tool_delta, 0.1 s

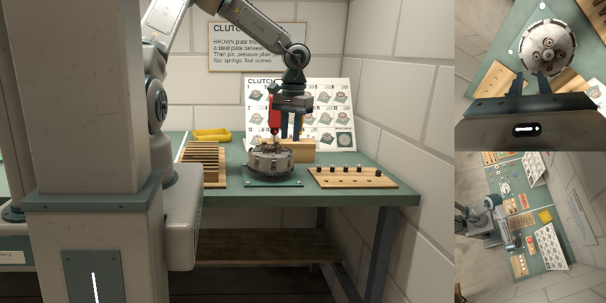R 187 244 907, 0 100 0, -72 0 69, 29. Base. Camera 1155, 0 31 95, 100 -1 0

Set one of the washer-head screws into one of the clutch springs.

R467476518500500500500 B500500500
